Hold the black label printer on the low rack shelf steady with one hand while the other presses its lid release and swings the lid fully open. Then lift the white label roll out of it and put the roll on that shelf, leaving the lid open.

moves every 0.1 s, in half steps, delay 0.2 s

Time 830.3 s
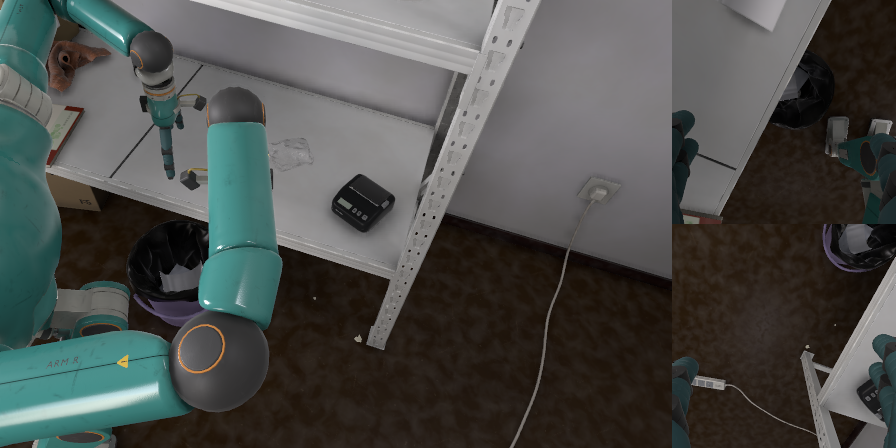C552 R482661372500600500486500599126t500425646i512574647m488574647e487614298 L433694447499600500514500401126t500575645i512426647m488426647e372635488

hold
R503502503502504501500 L505498504503504499500
R509506510507512505500 L512496509508508496500
R518514521513522511500 L523492519514518490500e508488501
R528520534520534516500 L534486529522528487500e509466499
R529522536522538514500 L537486533524530485500e508450496
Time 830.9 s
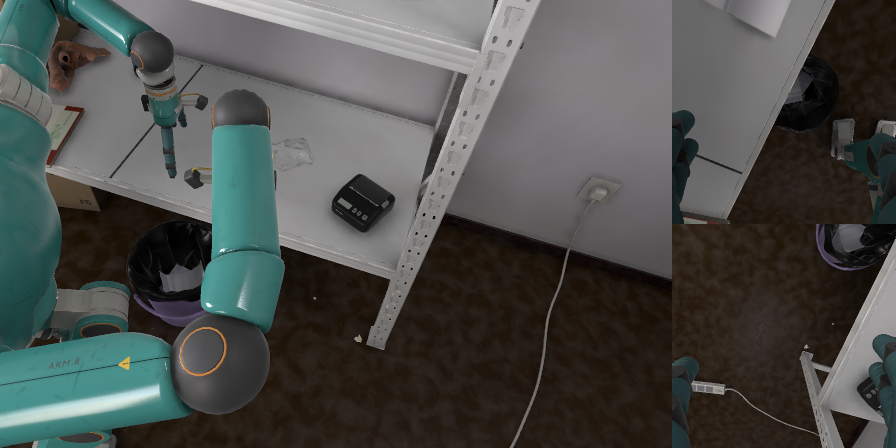C552 R483662373498600504492496600126t500425646i512574647m488574647e487615297 L435694448501600504509504401126t500575645i512426647m488426647e372635489

R525520530519532513500 L535488527522526487500e505438493
R522514527517528512500 L530488524517522487500e502438490
R521516529517530512500 L529490525519524488500e504444489
R528522536522536514500 L539486533524530485500e500466494
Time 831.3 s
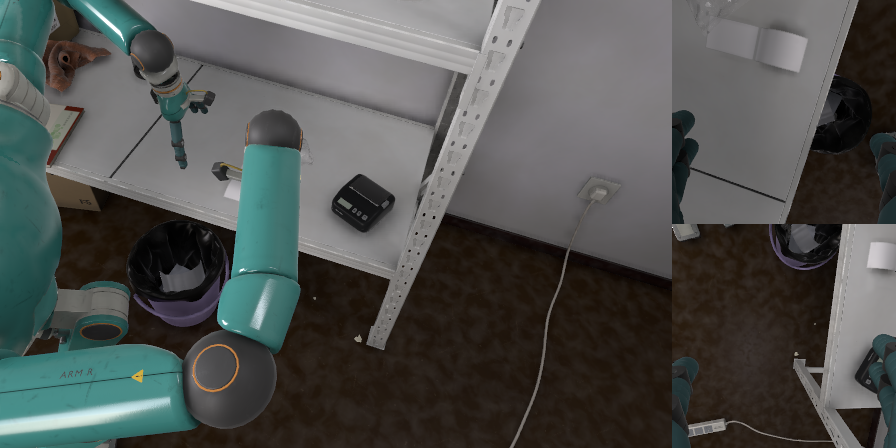C552 R488666381489598520518483597126t500425646i512574647m488574647e489621296 L443691455514597518490520402126t500575645i512426647m488426647e374625488

R532526541525544518500 L547484540528536482500e493484495
R535530545527548518500 L550482544531540479500e487492495
R534530546529548519500 L546482542533540480500e482492496
R534528546529546519500 L544482542533540478500e474504497
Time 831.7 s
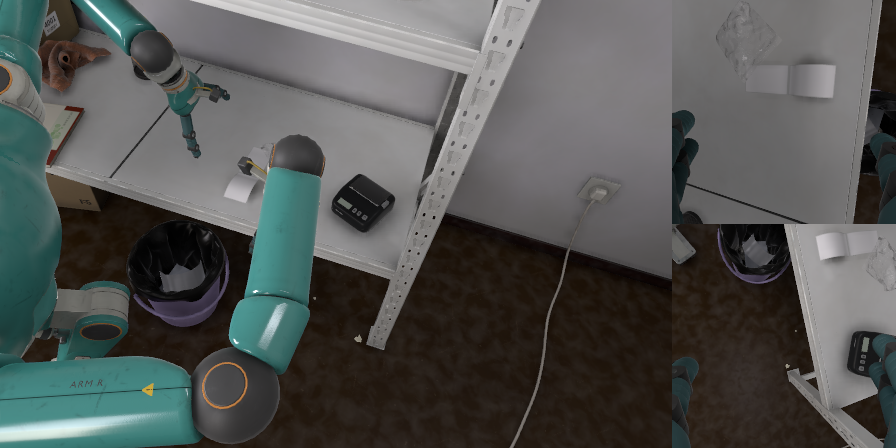C552 R494671389486591539548472583126t500425646i512574647m488574647e490627294 L452687463530590530471539412126t500575645i512426647m488426647e374617486

R535528545527546520500 L546482544531538479500e466518500
R532530546527548520500 L548482545531538479500e468532501
R532530546529548519500 L548482545531540479500e464534500
R532530546529548519500 L548482545531540479500
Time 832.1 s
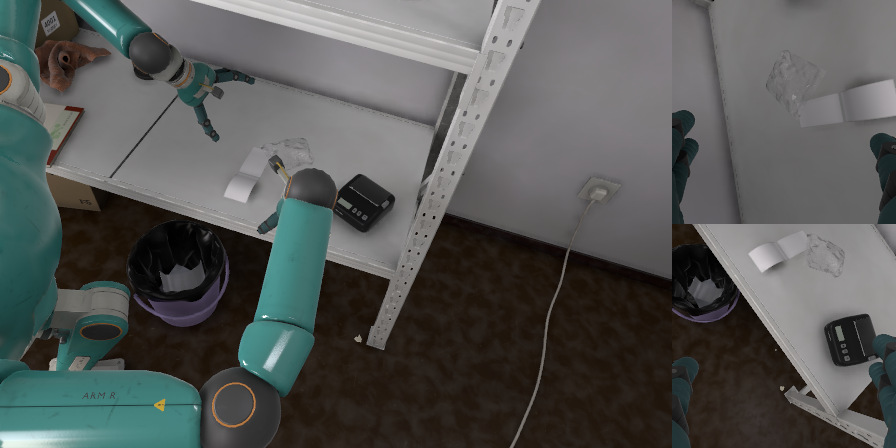C552 R501676399490581558574467559126t500425646i512574647m488574647e490637292 L461684471551578537457560432126t500575645i512426647m488426647e369618485

R534528546527548518500 L549484546531538479500
R534528548527548518500 L546484544531536479500
R531528550529548521500 L541486540528534482500
R530530547529548521500 L530490530519526488500
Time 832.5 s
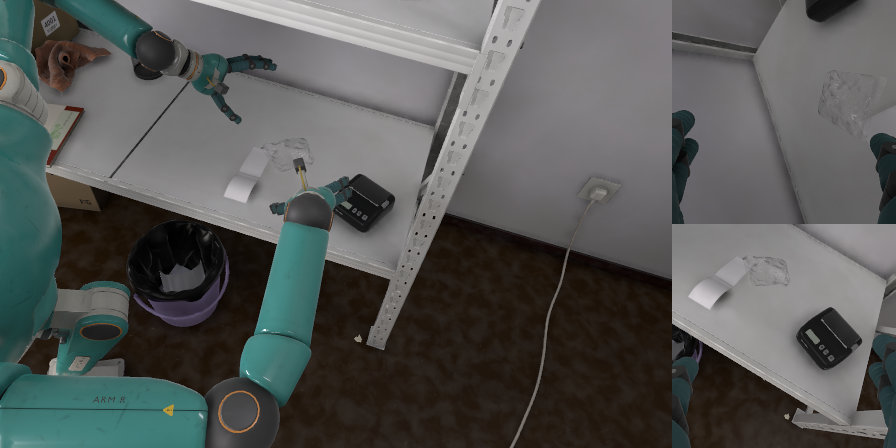C552 R510682410505565576595472517126t500425646i512574647m488574647e490645292 L474679482574558534452581466126t500575645i512426647m488426647e363623485

R530530547527548518500 L519492518512516491500
R530526547527546518500 L508496507
R529524544525542518500
R523518532519534513500 L500500500500500500500
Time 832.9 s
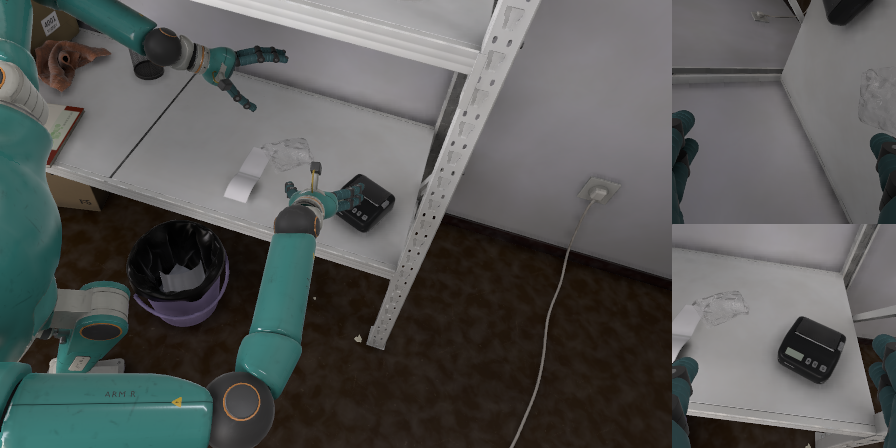C552 R517688421524551583597487479126t500425646i512574647m488574647e488656298 L480677488584547528455588485126t500575645i512426647m488426647e362625485

R515512518512522509500
R508504507
R503502503502504501500
hold
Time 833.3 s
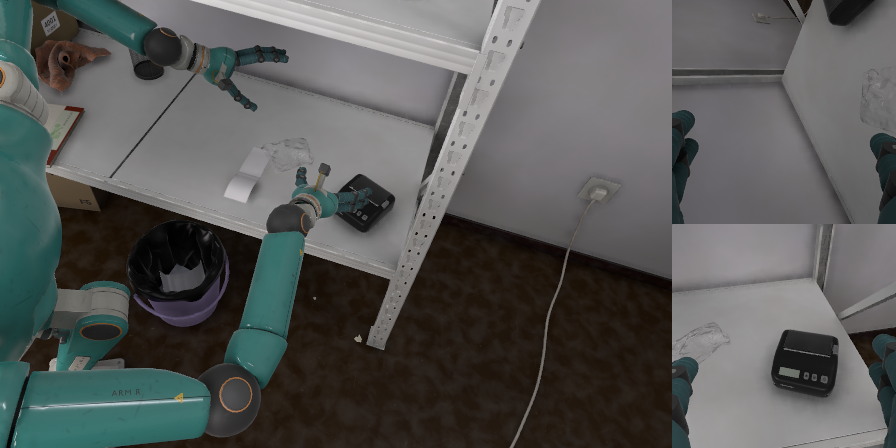C552 R521692427537543582591500459126t500425646i512574647m488574647e483669306 L480677488584547528455588485126t500575645i512426647m488426647e362625485

hold
hold
Rt500494497i500506497m500506497
Rt500485491i500516492m500516492
Rt500478484i500524486m500524486
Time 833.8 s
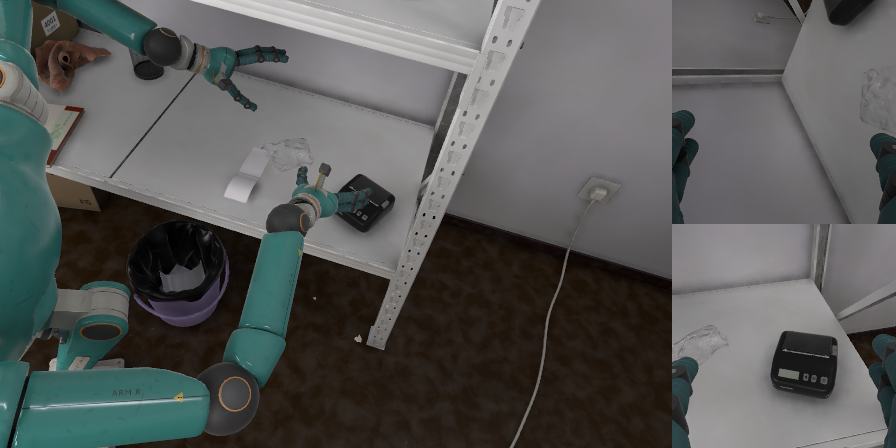C552 R521691427538543582591500458126t500425646i512574647m488574647e483670306 L480677488584547528455588485126t500575645i512426647m488426647e362625485

Rt500478482i500523484m500523484
Rt500485487m500516488
Ri500508493m500508493
hold
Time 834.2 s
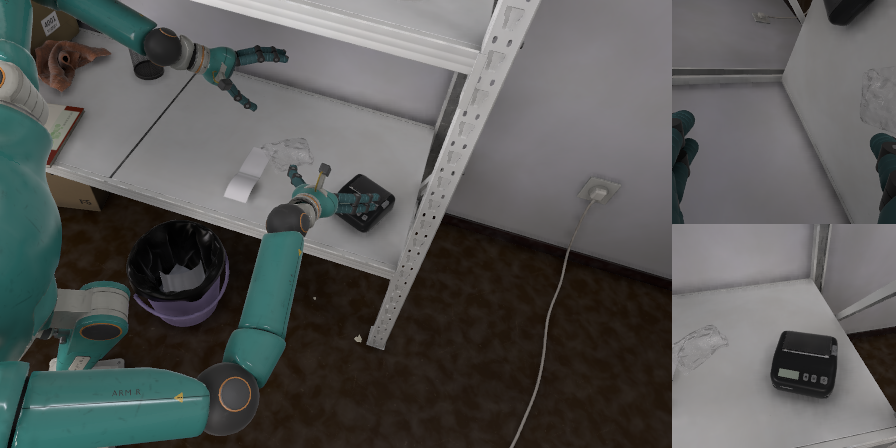C552 R521691427538543582591500458126t500403630i512597633m488597633e483670306 L480677488584547528455588485126t500575645i512426647m488426647e362625485

hold
R500502500 L500502500
R500510500e492528504 L500510500e496524501
R499526502e484566509 L502522501e491556501
R499542502499500502500e481594512 L502536501e489580500
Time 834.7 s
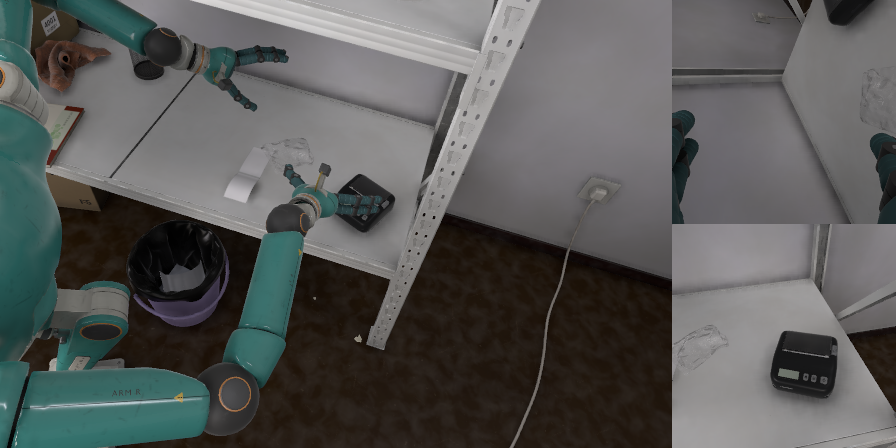C552 R521692427538543582591500458126t500398626i512602629m488602629e483671306 L480677488584547528455588485126t500575645i512426647m488426647e362626485

R500548500e479604516 L502548501e490590498
R500556500e475606516 L500556500e492596497
R500550500e481592517 L500550500e493584495
R499542502e489578513 L500542500e495572496
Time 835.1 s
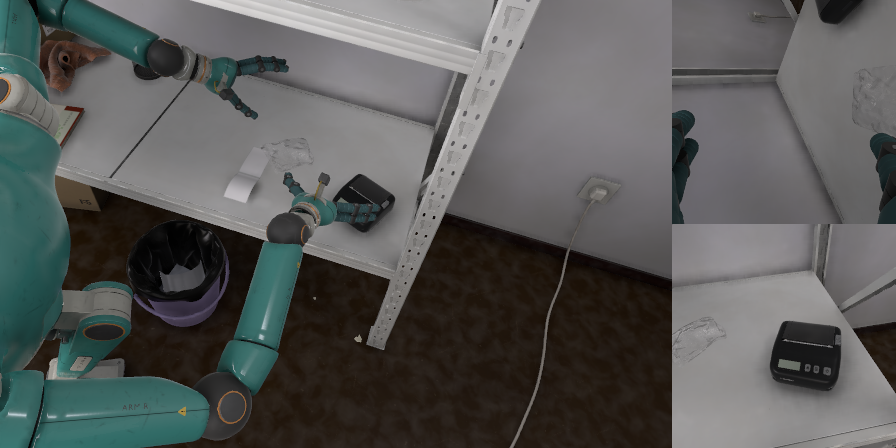C552 R521700427537544582591501458126t500398626i512602629m488602629e479688309 L480685488584547528455588485126t500575645i512426647m488426647e360641485

R500536500e491572514 L500536500e496566494
R500538500e491570514 L500538500e496566494
R499538502e490568516 L499538502e498564495
R500540500e488568517 L499540502e498566495
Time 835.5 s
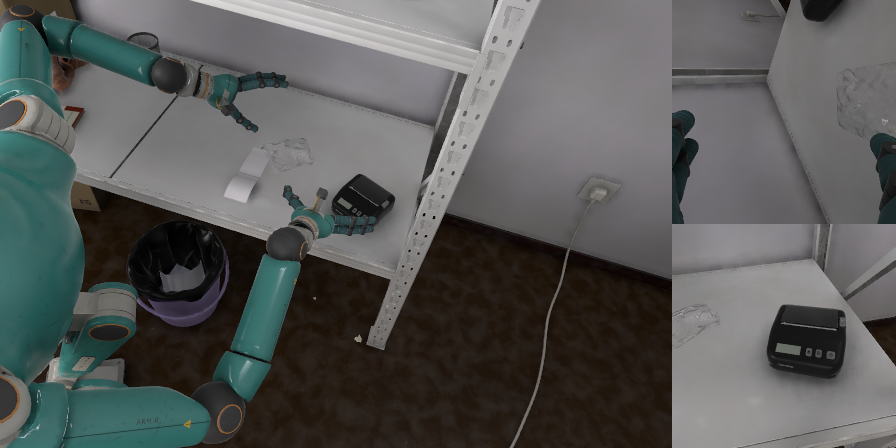C552 R522710427538544582591501458126t500398626i512602629m488602629e475706312 L480695488584547528455588485126t500575645i512426647m488426647e358657484

R500536500e486564516 L500538500e498564495
R500534500e486560516 L500536500e498562493
R499536502e483558517 L500536500e498562493
R499536502501500498500e479556518 L498536499e496564492
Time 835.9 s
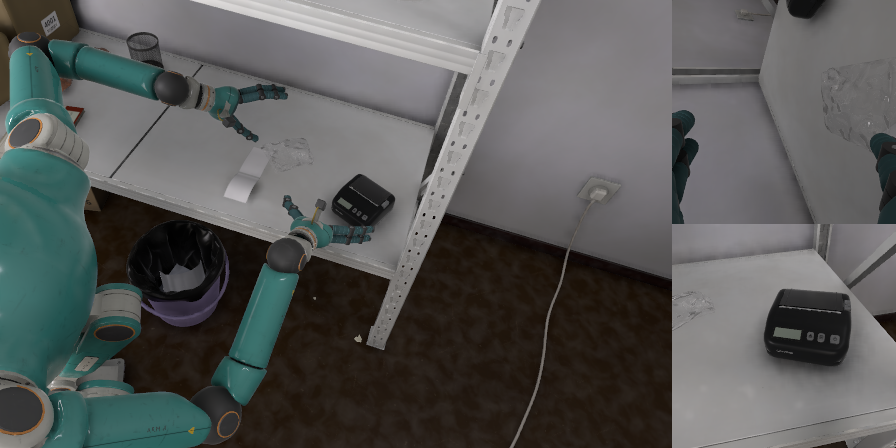C552 R522718427538543582591501458126t500398626i512602629m488602629e473721315 L480703488584547528455588485126t500575645i512426647m488426647e358672483

R498532499e474552520 L497534501e496562492
R498528499e473546522 L498528499e498556493
R497518501e473530522 L500518500e499544496
Re481514517 L500506500
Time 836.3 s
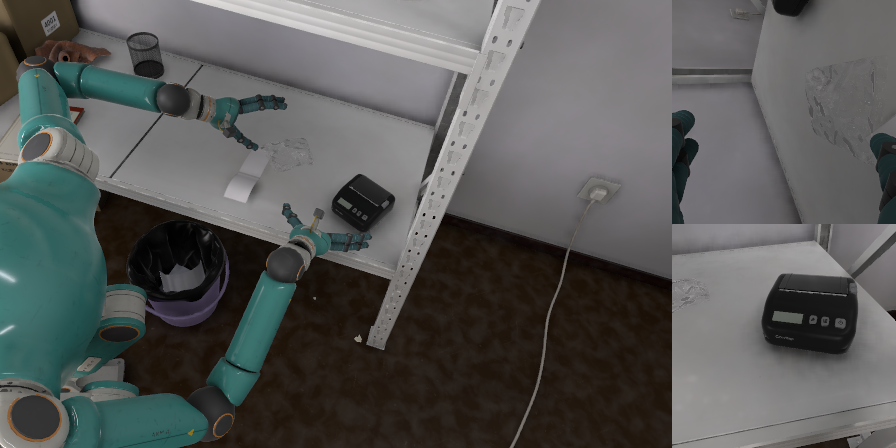C552 R522726427538543582591500458126t500398626i512602629m488602629e469733319 L480711488584547528455588485126t500575645i512426647m488426647e357685481

hold
hold
hold
hold
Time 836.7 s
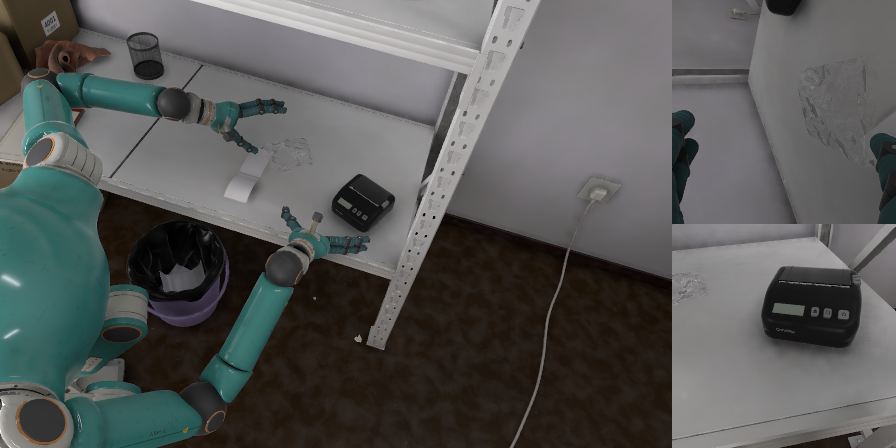C552 R521728427538543582591500458126t500398626i512602629m488602629e465737322 L480713488584547528455588485126t500575645i512426647m488426647e357691480

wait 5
R506502506503506499500t500505505i500494504m500494504 L513494494
R512502513506514496500t500512510i500487508m500487508 L529486485500498500500
R522506523509524493500t500512510i500487508m500487508 L553472472502496501500
R526504529514530490500t500506504i500496503m500496503 L571462462499496502500
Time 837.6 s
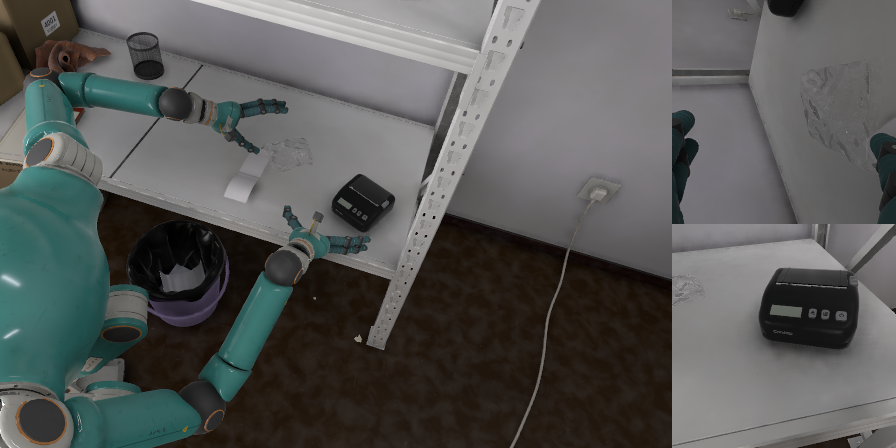C552 R522728428541541581589500455126t500400628i512599631m488599631e464737322 L482712487584547528455588485126t500575645i512426647m488426647e358691481

R523504525513526492500t500502502i500499500m500499500 L587456455499496502500
R513502517508520495500t500503502i500496502m500496502 L590454452499494502500
R507502509t500512507i500488506m500488506 L592452452499494502500
R501500503t500502501i500498501m500498501 L592454452499496502500
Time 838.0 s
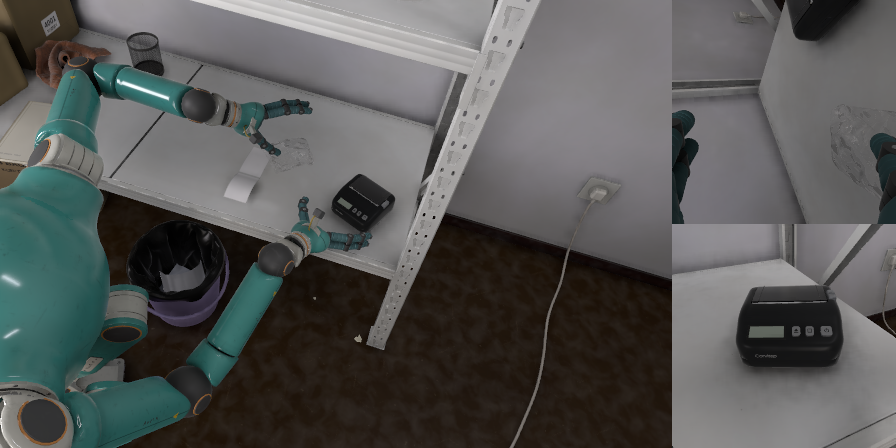C552 R528729433557532575579500439126t500409635i512591636m488591636e457738330 L498704479582548530455588483126t500575645i512426647m488426647e378686489

Rt500507504i500494503m500494503 L592466452499496504500
Rt500495497i500504498m500504498 L589478454499498504500
Rt500496498 L589492454499500504500
L589502454498500506500
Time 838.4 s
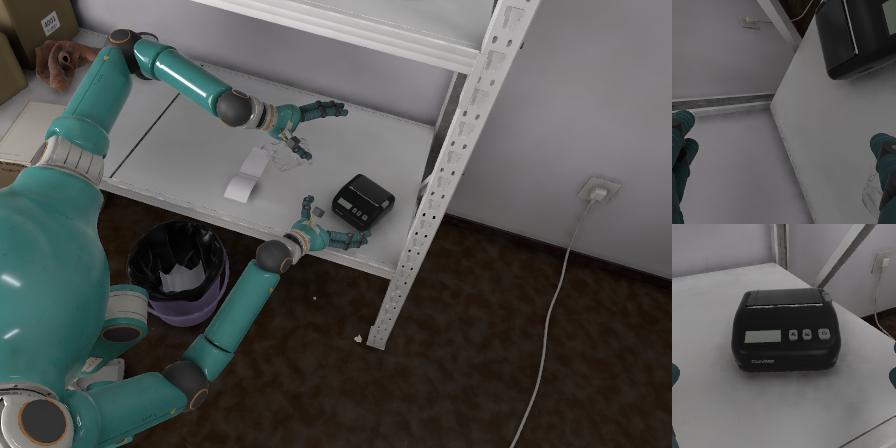C552 R528729433560531574578500437126t500415639i512584639m488584639e455738332 L517696469580550533454586481126t500575645i512426647m488426647e405667490

L589508454498500506500e600426436
L587510453498502506500
L587512453498502506500
L589508454498500506500
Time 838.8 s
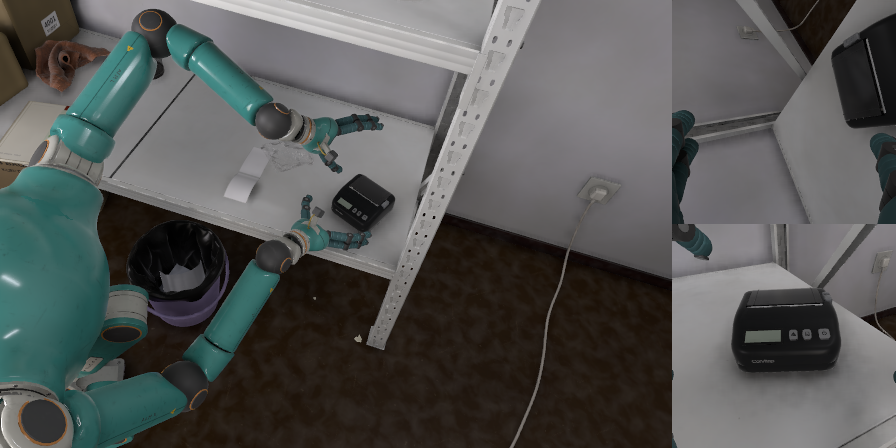C552 R528729433560531574578500437126t500411637i512587638m488588638e454738332 L536696459578554533451584479126t500575645i512426647m488426647e426647479

L586506457e576498436
L578506460497502503500e568526452
L557508472e547530470
L537504481499500502500e533526480
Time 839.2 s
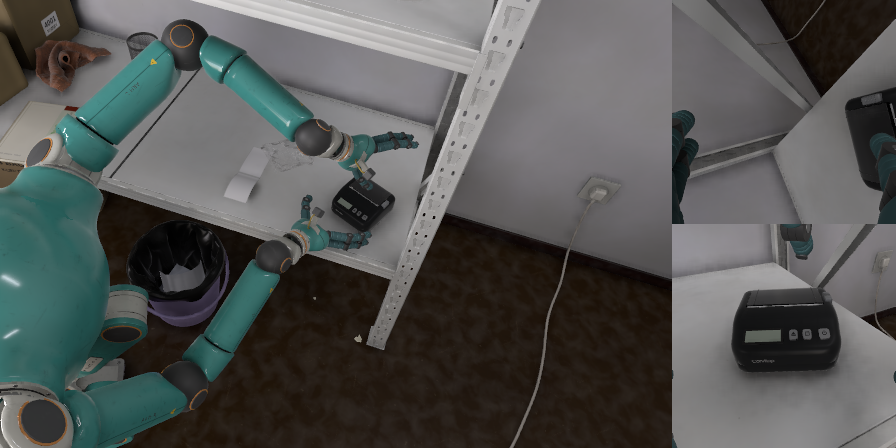C552 R528729433560531574578500437126t500411636i512588638m488588638e454738332 L553698451576556533448583478126t500575645i512426647m488426647e445641463

L516500491
hold
hold
hold
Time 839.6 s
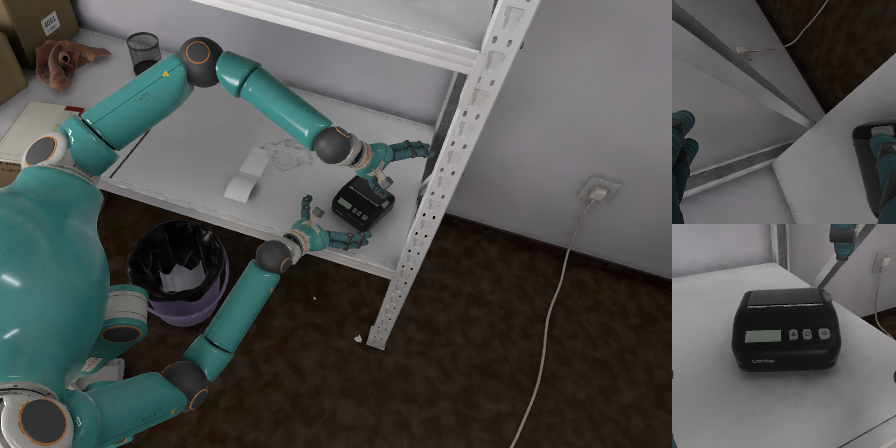C552 R528729433560531574578500437126t500411636i512588638m488588638e454738332 L562699446575558532446581477126t500575645i512426647m488426647e453647458

R506506506t500504503i500497503m500497503 L501502504498500499500
R512512513 L502506507496496499500
R519518524497500501500t500504503i500496503m500496503 L502512513494492500500
R526524533497500503500t500503502 L503514516492488499500
R533526539497500503500t500509504i500493503m500493503 L503516520491486497500
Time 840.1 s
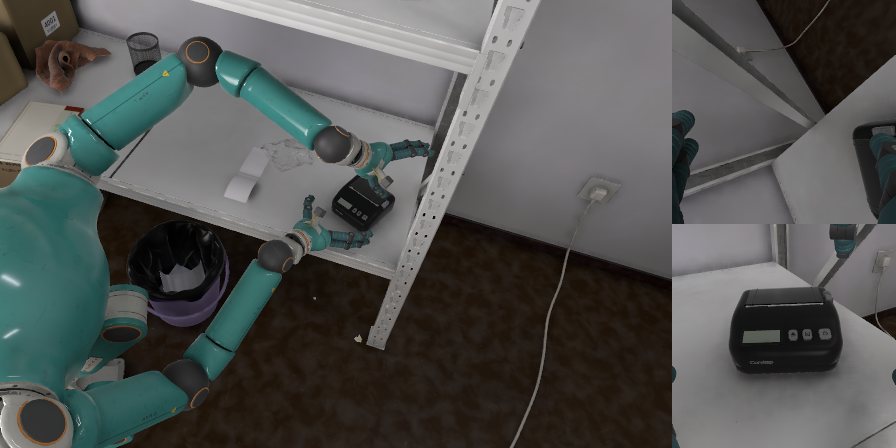C552 R529730435560531574578500437126t500413638i512586639m488586639e455737333 L562700447575558532447581476126t500575645i512426647m488426647e453647458

R534522540t500504502i500495503m500495503 L503518520489486496500
R529514536t500510505i500489506m500489506 L503518520489486496500e505518504
R525508530i500491504m500491504 L503518520490486498500e502520505
R518504521t500507503i500490503m500490503 L503518520490486498500e506518502
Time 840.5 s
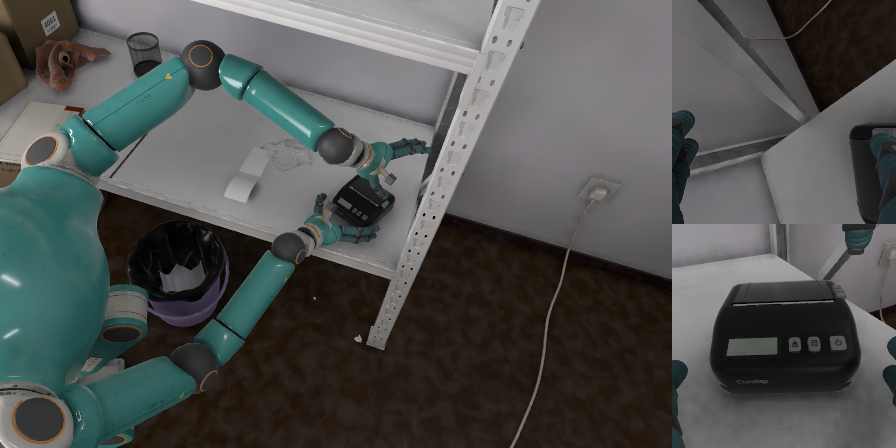C552 R535735442559534573578500437126t500419641i512582642m488582642e460729339 L563702451573559535450580467126t500575645i512426647m488426647e454649458

R510500514t500506501i500489501m500490501 L502516518491488497500e504512501
Rt500505500i500494500m500494500 L502510513492490497500e501514504
Rt500505500i500501500m500495500 L501506509e501512504
Rt500504502i500496501m500496501 L501504504498498499500e502504501
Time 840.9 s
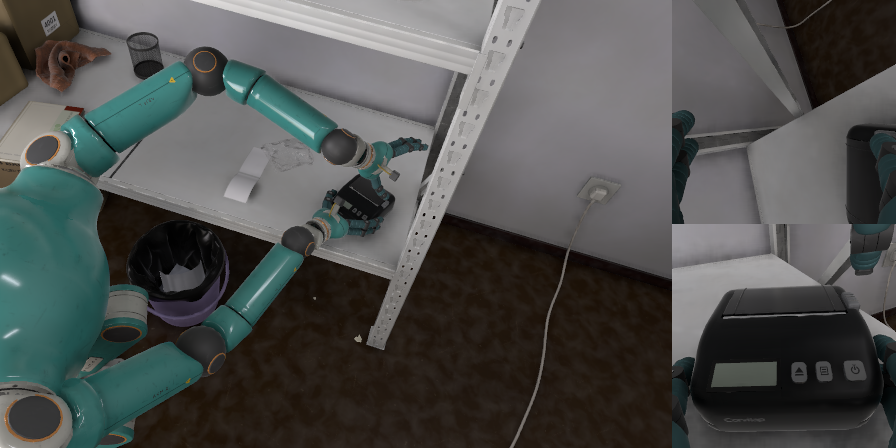C552 R540736448559534573578500437124t500428645i512570646m488569646e463722344 L563707455570561537457578455126t500575645i512426647m488426647e455652459

Rt500516505i500484503m500486503
Rt500528506i500474504m500476504 L500500500
Rt500533505i500473504m500472504
Rt500534503i500472503m500471503
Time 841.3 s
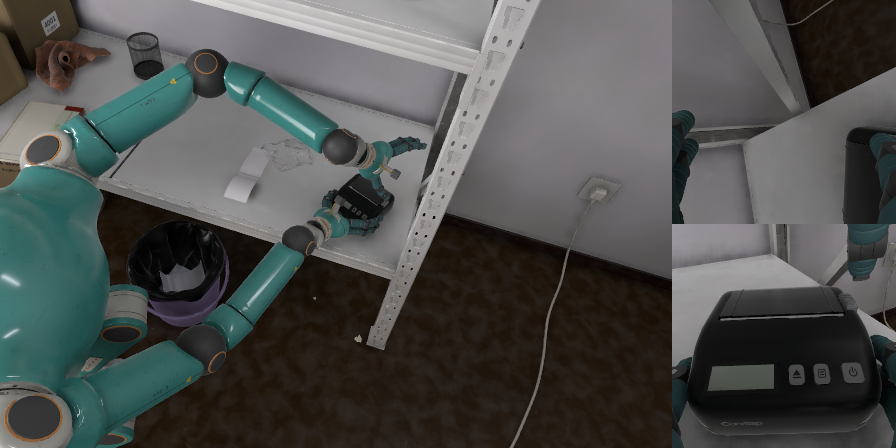C552 R540736448559534573578500437121t500430645i512568646m488567646e463721344 L563708457570561538458577452126t500575645i512426647m488426647e455654459

hold
Ri500471503
Rt500532503m500470503
hold
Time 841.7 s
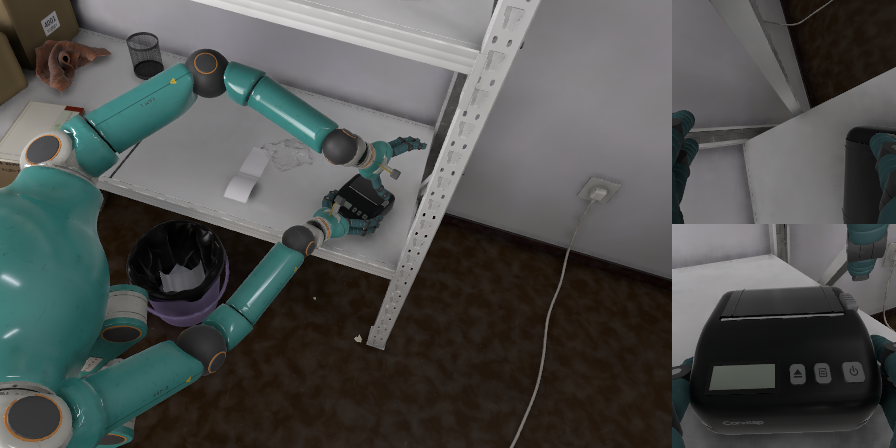C552 R540736448559534573578500437117t500432646i512567647m488567646e463721344 L563708457570561538458577452126t500575645i512426647m488426647e455654459

L501506503
L502514505
L502522505e503518503
L501526503e505524504
L501526503e503520503
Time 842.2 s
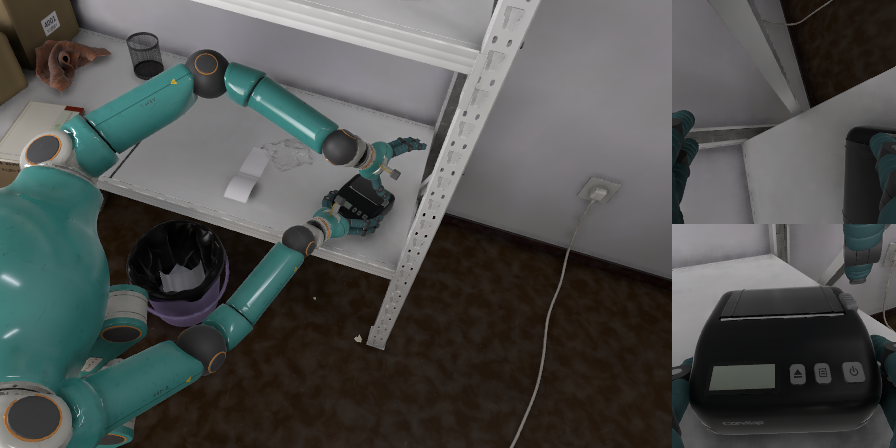C552 R540736448559534573578500437117t500432646i512567647m488566646e463721344 L563709457570561538458577452126t500575645i512426647m488426647e455654459

L501522503e506516500
L501528503e503522503
L501534504t500503499e506524502
L501530504t500505498e506520500
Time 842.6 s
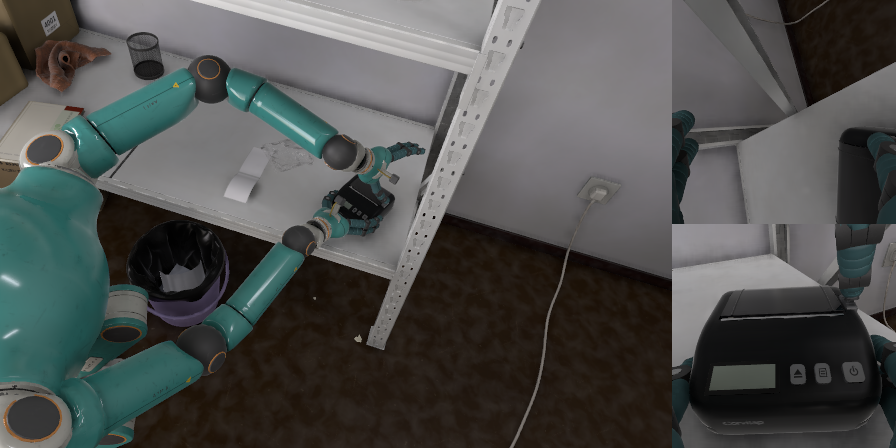C552 R540736448559534573578500437117t500432646i512567647m488566646e463721344 L564713457570561537458577452126t500573646i512426647m488426647e455658460

Lt500508497
L504512508t500510496
L502498505t500512496
L497488497506498496500t500513495
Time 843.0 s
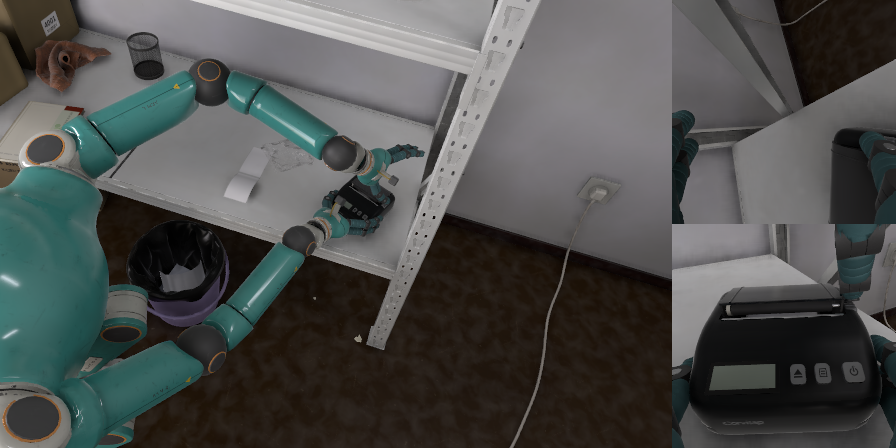C552 R540736448559534573578500437117t500432646i512567647m488566646e463721344 L563714457569562536457576451125t500568648i512426647m488426647e455660461

L488484485506498494500t500512495
L478484477505500493500t500509496
L472484477505500491500t500503498
L470490489505500491500t500496502
